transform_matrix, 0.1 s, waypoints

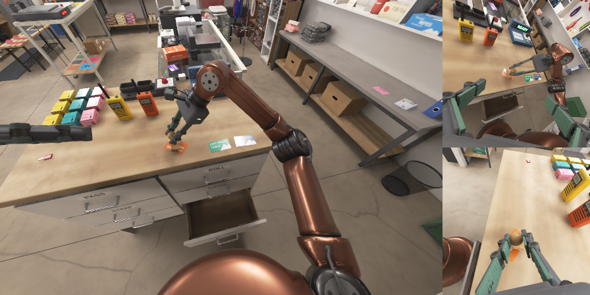R 668 72 689, 7 61 -79, 93 24 27, 28. L 535 227 878, 45 -60 -66, -48 -79 39, 138. Camera 268 -18 1107, 58 -14 -80, -24 -97 0
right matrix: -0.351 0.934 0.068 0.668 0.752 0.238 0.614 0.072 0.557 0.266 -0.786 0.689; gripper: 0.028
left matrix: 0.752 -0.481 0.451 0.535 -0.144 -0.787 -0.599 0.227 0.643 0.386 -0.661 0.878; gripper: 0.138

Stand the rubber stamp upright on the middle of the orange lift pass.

right matrix: -0.351 0.934 0.070 0.668 0.752 0.237 0.615 0.071 0.557 0.268 -0.786 0.681; gripper: 0.020
left matrix: 0.752 -0.481 0.451 0.535 -0.144 -0.787 -0.599 0.226 0.643 0.386 -0.661 0.878
